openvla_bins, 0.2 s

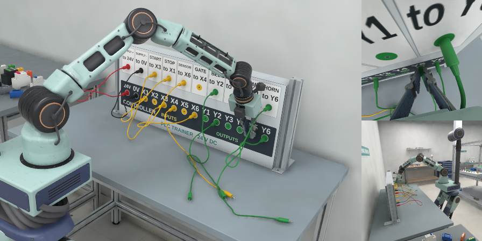R 250 41 1565, 21 66 72, 81 29 -50, 11. Base. Camera 796, 6 -91 -41

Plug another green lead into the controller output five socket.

122 131 121 128 128 128 0 129 128 128
